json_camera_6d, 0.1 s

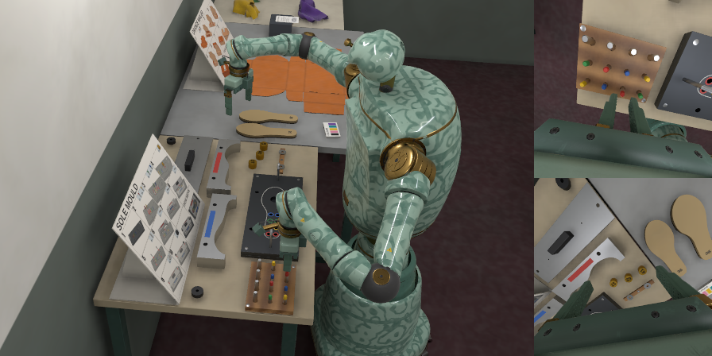R -98 -257 2078, -3 79 61, 53 -51 68, 110. L 56 232 1626, -4 79 61, 7 -61 79, 22. Base. Camera 1262, 4 -79 -61
{"right": {"position": [-0.098, -0.257, 2.078], "rotation": [-0.850, -0.345, 0.399, 0.526, -0.506, 0.683], "gripper": 0.110}, "left": {"position": [0.056, 0.232, 1.626], "rotation": [-0.997, -0.074, 0.032, 0.070, -0.607, 0.791], "gripper": 0.022}, "base": [0.000, 0.000, 0.000]}

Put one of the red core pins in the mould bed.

{"right": {"position": [-0.098, -0.257, 2.078], "rotation": [-0.850, -0.346, 0.399, 0.526, -0.506, 0.683], "gripper": 0.110}, "left": {"position": [0.057, 0.239, 1.630], "rotation": [-0.996, -0.079, 0.039, 0.079, -0.607, 0.791], "gripper": 0.022}, "base": [0.000, 0.000, 0.000]}
